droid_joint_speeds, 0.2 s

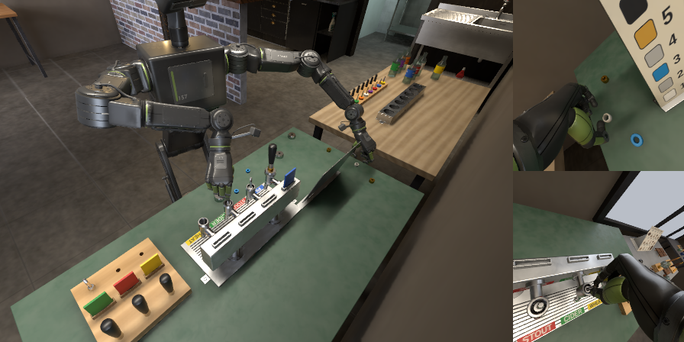R joints 104 21 -109 102 -115 86 -67, 522 -80 998, 1 1 -100, 87 -49 0, 0, tips 15 37 125, 16 57 126, 7 44 67, -10 41 59, -22 40 54. L joints 77 71 -109 60 112 -24 -13, 511 595 833, 1 -1 -100, -99 -14 0, 18, tips 17 -24 106, 17 -70 108, 6 -43 74, -10 -40 66, -21 -39 59. Torso joints 441. Base. Camera 1001 -297 1590, -60 40 -69, 53 85 3

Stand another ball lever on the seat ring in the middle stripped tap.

[0.05, 0.01, 0.03, 0.00, 0.05, 0.02, -0.04, 0.94, 0.000, -0.034, -0.002, -0.005, 0.032, -0.001, 0.000, 0.000, 0.005, 0.000, 0.000, 0.000, 0.000, 0.000, 0.000, -0.34, -0.11, 0.15, -0.17, 0.27, 0.16, -0.26, 0.81, 0.000, 0.000, 0.000, 0.000, 0.000, 0.000, 0.000, 0.000, 0.000, 0.000, 0.000, 0.000, 0.000, 0.000, 0.000, 0.000, 0.000, 0.000, 0.00]
